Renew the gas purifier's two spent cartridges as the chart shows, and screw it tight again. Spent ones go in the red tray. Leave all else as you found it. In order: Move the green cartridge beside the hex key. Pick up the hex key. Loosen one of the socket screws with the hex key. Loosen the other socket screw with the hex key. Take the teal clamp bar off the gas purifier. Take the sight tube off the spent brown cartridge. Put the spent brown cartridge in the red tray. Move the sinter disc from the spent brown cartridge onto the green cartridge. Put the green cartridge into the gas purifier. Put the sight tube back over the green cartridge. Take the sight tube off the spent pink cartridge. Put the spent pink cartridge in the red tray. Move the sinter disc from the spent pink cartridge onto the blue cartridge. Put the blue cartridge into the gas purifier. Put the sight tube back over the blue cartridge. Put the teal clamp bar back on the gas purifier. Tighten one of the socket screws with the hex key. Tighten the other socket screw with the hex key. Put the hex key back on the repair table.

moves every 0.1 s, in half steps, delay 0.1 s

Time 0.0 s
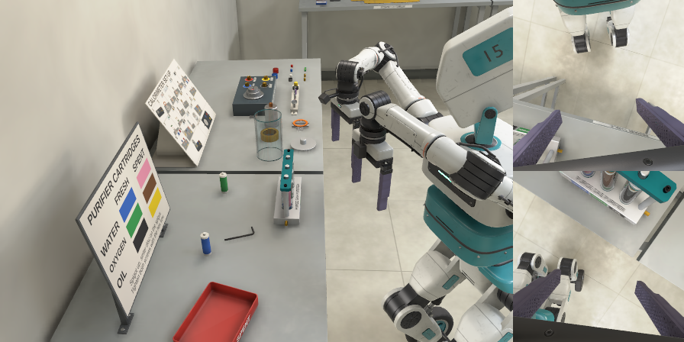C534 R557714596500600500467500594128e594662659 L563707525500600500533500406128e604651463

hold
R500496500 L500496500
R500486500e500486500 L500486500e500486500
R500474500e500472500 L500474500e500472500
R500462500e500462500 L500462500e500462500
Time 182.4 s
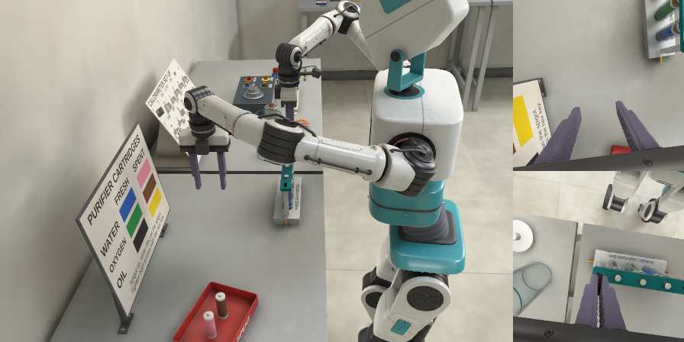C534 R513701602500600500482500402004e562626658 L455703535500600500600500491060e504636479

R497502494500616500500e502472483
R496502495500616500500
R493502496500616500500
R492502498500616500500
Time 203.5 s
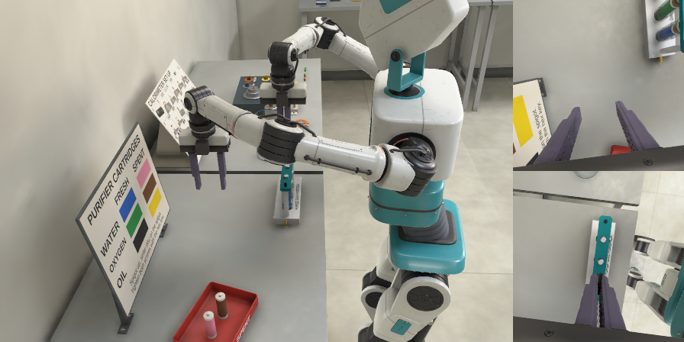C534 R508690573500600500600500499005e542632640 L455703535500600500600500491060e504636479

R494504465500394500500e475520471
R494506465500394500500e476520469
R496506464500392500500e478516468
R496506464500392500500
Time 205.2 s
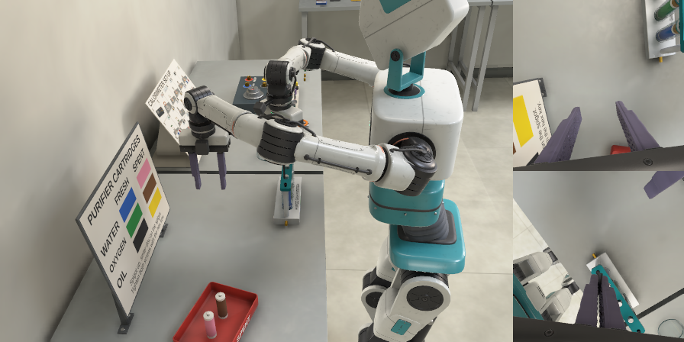C534 R505694551500600500432500573004e530641620 L455703535500600500600500491060e504635479

R504516502500482500500
R505530503500470500500
R504528502500478500500
R502516501500492500500
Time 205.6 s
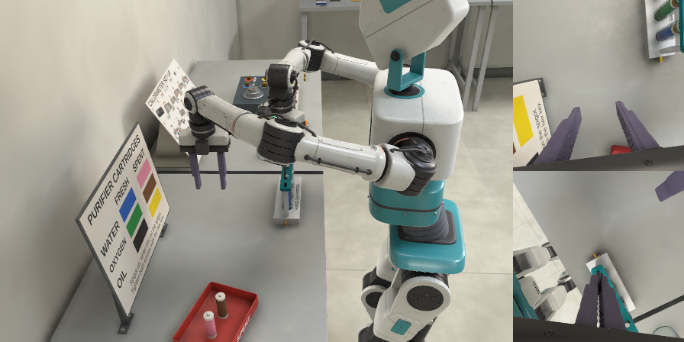C534 R506697551500600500423500564004e530643621 L455703535500600500600500491060e504635479

R500508500
R500506500
R500508500500506500500
R500508500500514500500
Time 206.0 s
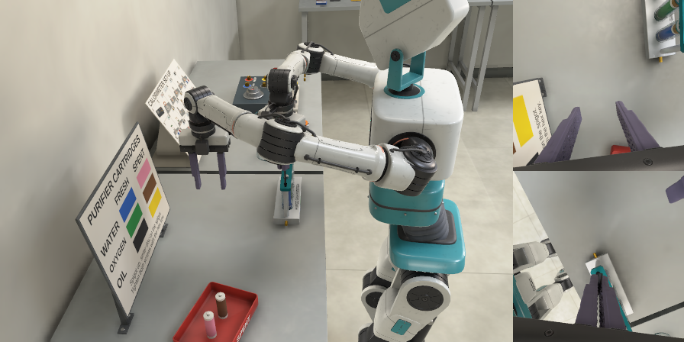C534 R506700551500600500421500562004e529645621 L455703535500600500600500491060e504635479

R499504502500528500500
R499502502500540500500
R499500502500528500500
hold
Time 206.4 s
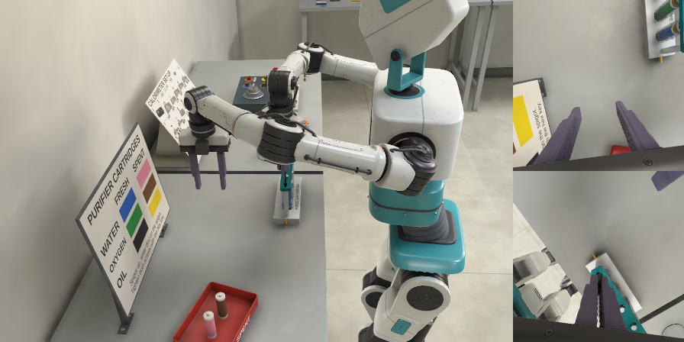C534 R506701551500600500435500576004e530645622 L455703535500600500600500491060e504635479

hold
R498502504500548500500
R497502505500596500500
R499502506500612500500
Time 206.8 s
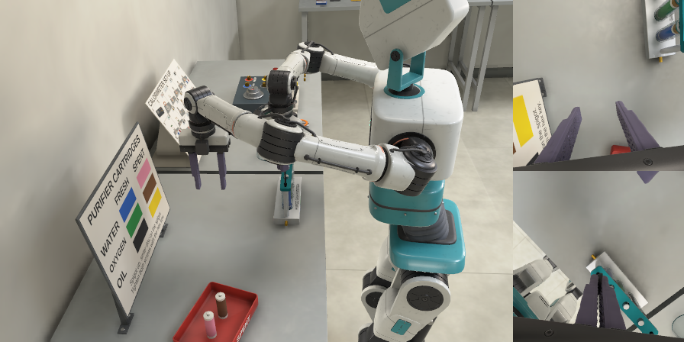C534 R506701551500600500450500586004e530644622 L455703535500600500600500491060e504635479

R499502506500614500500e508478506
R501502507501614498500
R503502506501612498500
R504502505500612500500
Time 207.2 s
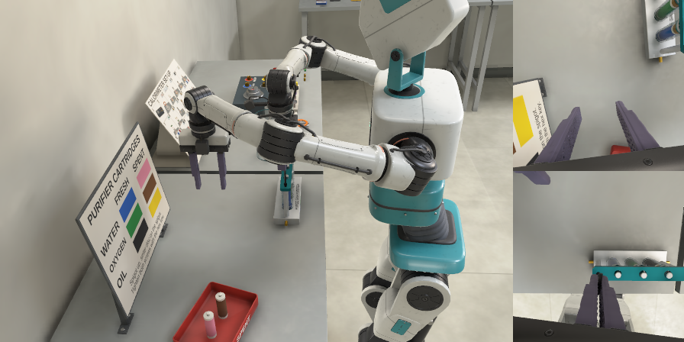C534 R506701553500600500533500594004e531640623 L455703535500600500600500491060e504635479

R504502505500614500500
R505502503500614500500e510476503
R506502501500614500500
R506502501500614500500
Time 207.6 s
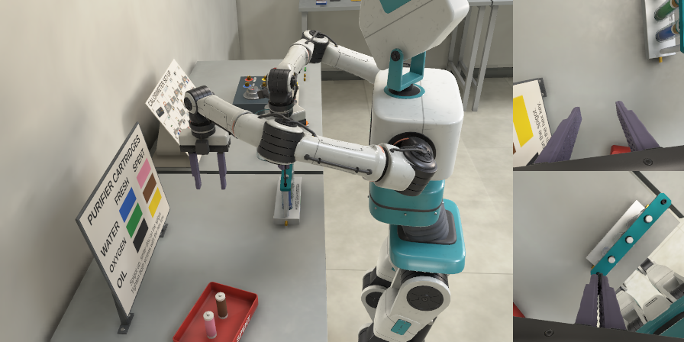C534 R507701554500600500593500536004e533636624 L455703535500600500600500491060e504636479

R507502499500612500500
R505502498500612500500e512472495
R506502497500614500500
R505502496500614500500
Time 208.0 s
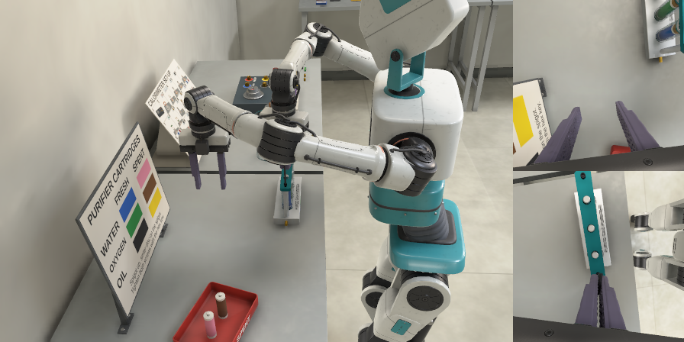C534 R508701554500600500588500453004e535630624 L455703535500600500600500491060e504636479

R503502495501612498500
R501502494501612498500
R501502494502614501500e515464481
R501502494502614501500
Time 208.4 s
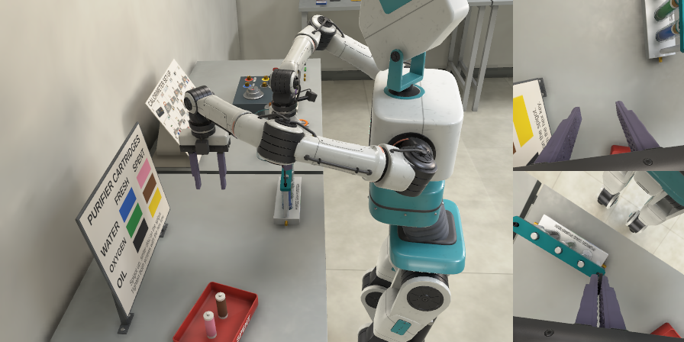C534 R509701553501600500522500402004e538625622 L455703535500600500600500491060e504636479

R498502495500614500500
R497502494500614500500
R496502495502612501500
R495502497502612501500e520466470
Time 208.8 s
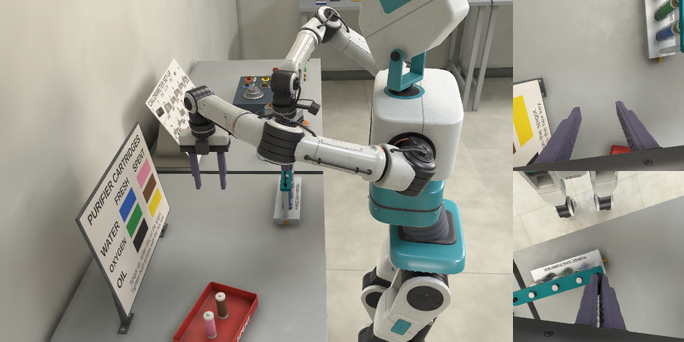C534 R508701551500600500431500427004e542616616 L455703535500600500600500491060e504636479

R495500497500606500500
R496494500500562500500
R500488500502508501500
R504488502502450501500
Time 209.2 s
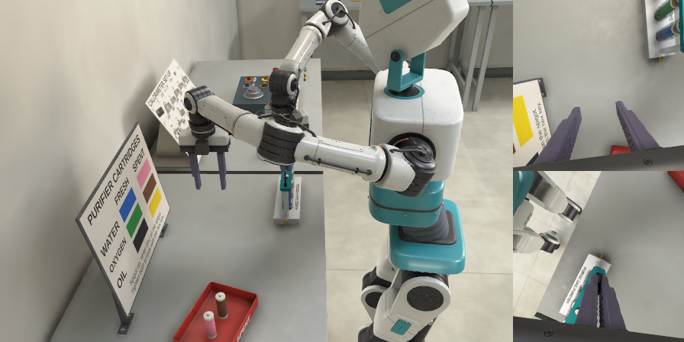C534 R508701551500600499403500478004e545612613 L455703535500600500600500491060e504636479

R504494502500406500500
R504500505499388497500
R503500506500384500500
R503500506500384500500
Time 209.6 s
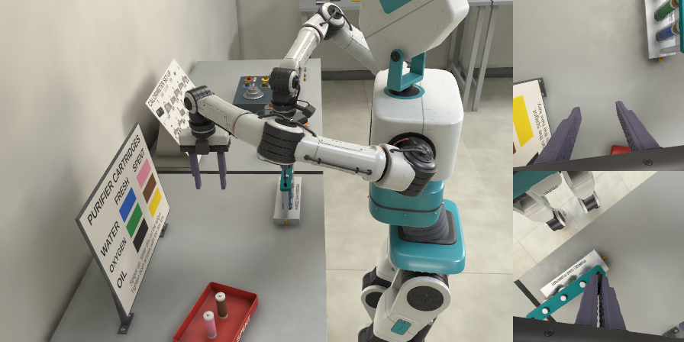C534 R508699551500600500431500427004e542616617 L455703535500600500600500491060e504636479

R502500505500386500500
R500500504500386500500e487526516
R499500506500386500500
R499500506500386500500
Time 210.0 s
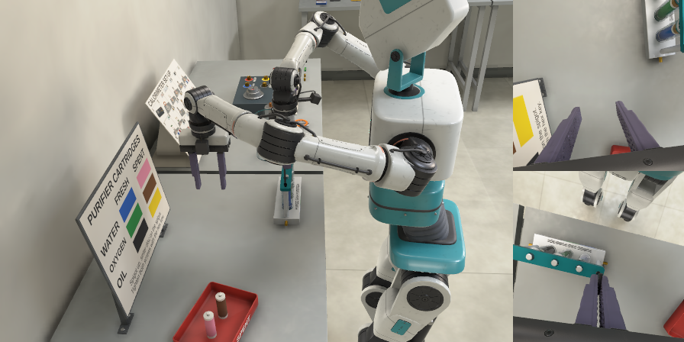C534 R509699553500600500512500401004e538623621 L455703535500600500600500491060e504636479

R497502505500384500500
R495502504500384500500
R494500503501386498500e490526506
R493500501501386498500
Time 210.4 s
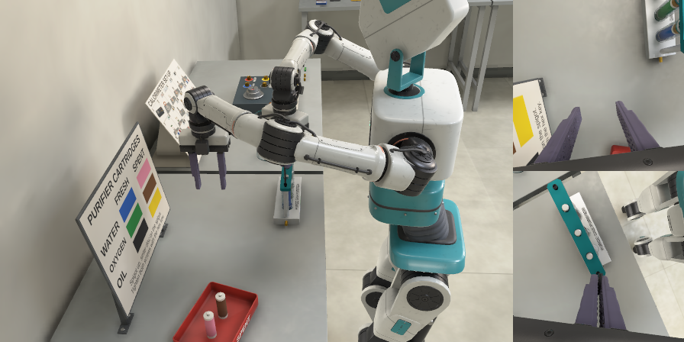C534 R508699554500600500584500446004e535630624 L455703535500600500600500491060e504636479

R494500499500384500500
R494500499500384500500
R494500499500384500500
R495502497500384500500e493516496
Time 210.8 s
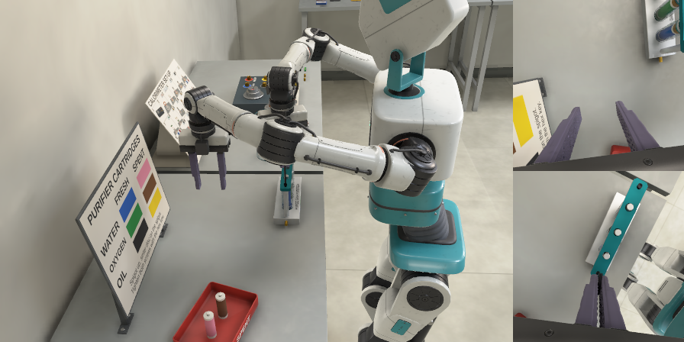C534 R507699554500600500592500540004e532637624 L455703535500600500600500491060e504636479

R496502495500386500500
R497500494501386498500
R498500492500384500500
R499502493500384500500
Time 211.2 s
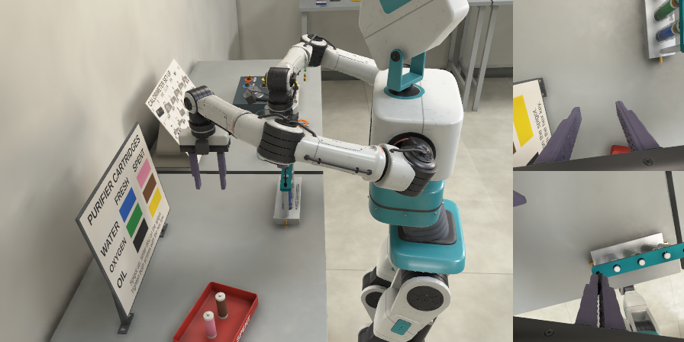C534 R506699553500600500538500592004e531640623 L455703535500600500600500491060e504636479

R501500494500384500500
R503500495500384500500
R503500495500394500500
R502502496500434500500
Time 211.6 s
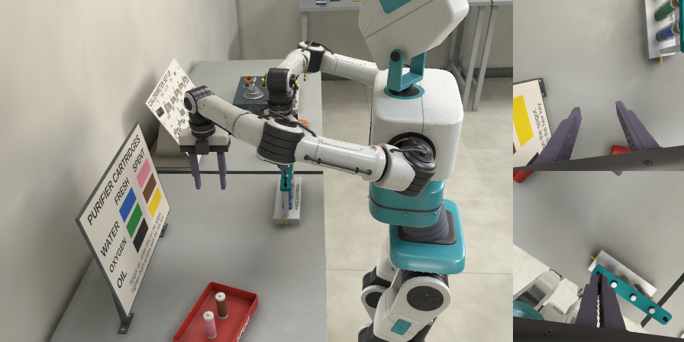C534 R506699552500600500453500588004e530645622 L455703535500600500600500491060e504636479

R501504498
R500508500500496500500
R500510500
hold
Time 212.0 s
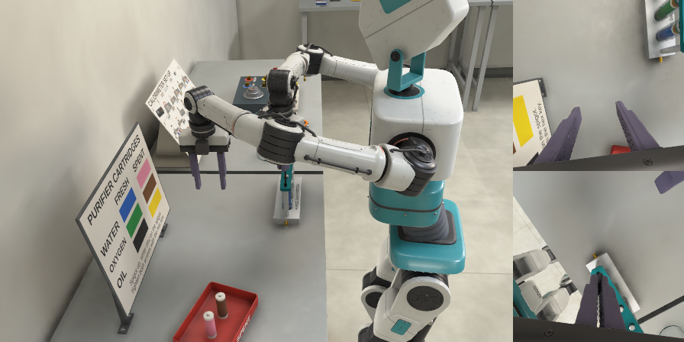C534 R506700551500600500429500570004e529646621 L455703535500600500600500491060e504636479

hold
R499502502500548500500e504486505
R497502505500598500500
R499502506500616500500
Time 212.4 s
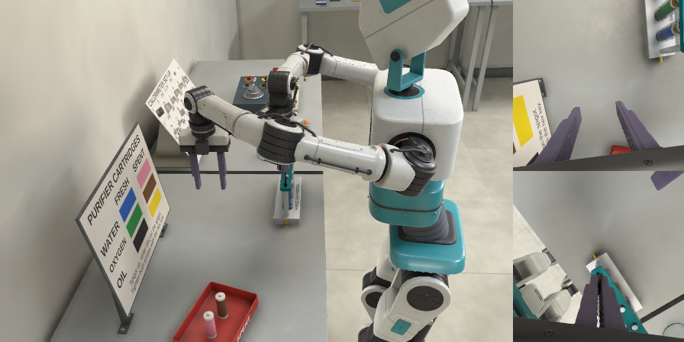C534 R506701551500600500449500586004e530644622 L455703535500600500600500491060e504636479

R499502506500616500500
R501502507500616500500
R501502507500616500500
R503502506500616500500
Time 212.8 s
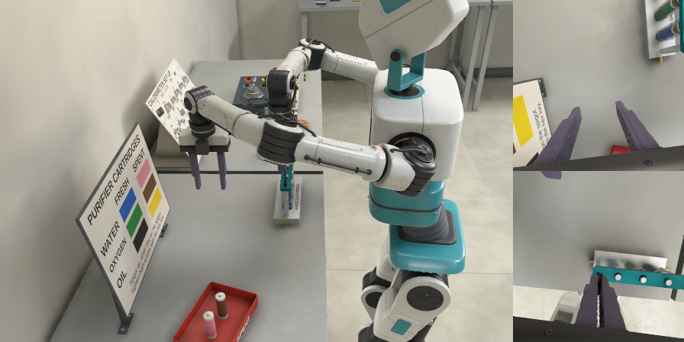C534 R506701553500600500534500594004e531641623 L455703535500600500600500491060e504636479

R504502505500616500500e509476505
R505502503500616500500
R505502503500616500500
R506502501500616500500
